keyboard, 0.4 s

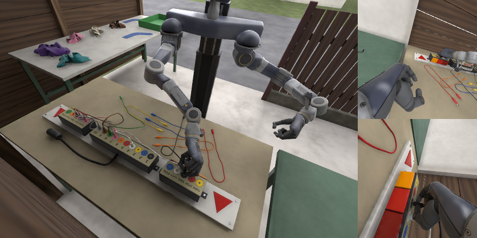R 55 617 323, -57 61 -55, 65 -7 -76, 1, tips 16 36 106, 19 58 109, 6 45 63, -10 42 57, -22 42 51. L 477 561 524, -80 57 18, 22 0 97, 11, tips 17 -28 106, 17 -66 108, 7 -44 74, -10 -40 66, -21 -39 60. Base. Camera 1482, 4 70 72, 100 -6 0

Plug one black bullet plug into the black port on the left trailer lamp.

R> f8 w1 x1 thumb 0 0 -1 ring 0 1 -1
